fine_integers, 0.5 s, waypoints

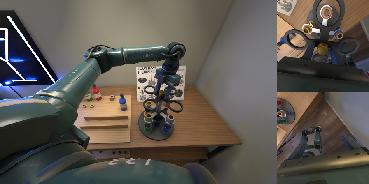R 310 -278 459, 0 0 -100, 0 -100 0, 110. L 479 117 279, -13 4 -99, -41 -91 1, 50. Base. Head 30 40. Camera 103 43 596, 66 38 -64, 50 -87 0
30972,-27800,45932,-31406,18,-4,11000,47907,11748,27907,-30490,6575,2169,5004,0,0,0,5233,6992

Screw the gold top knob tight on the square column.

30980,-27800,45961,-31409,14,-7,11000,47991,11449,27930,-29928,-11062,2331,5004,-2,-5,-2,5218,6988
